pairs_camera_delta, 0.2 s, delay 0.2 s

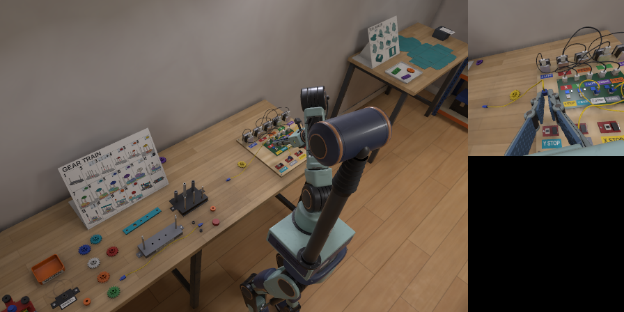R 226 -69 1866, -61 14 78, 64 -49 59, 11. Base. Camera 1384, 9 -70 -71

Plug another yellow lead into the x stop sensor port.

position x=+17 y=+3 z=+57 rotation rx=-0.4 ry=+5.2 rz=+5.0 grip=-10 | base forward=+0 left=+0 turn_left=+0.0
